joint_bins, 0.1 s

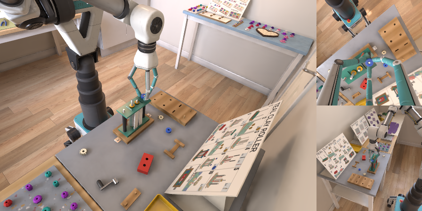R joints 131 24 -121 124 113 -62 61, 470 -29 152, 0 0 -100, 92 40 0, 20, tips 0 -17 199, 14 8 199, -14 8 199. Torso joints 307. Base. Camera 835 -450 637, -41 60 -69, 76 64 10

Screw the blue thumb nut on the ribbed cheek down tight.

132 125 123 127 132 133 165 7 128 130 127 127 128 127 129 128 127 128 128 128 128
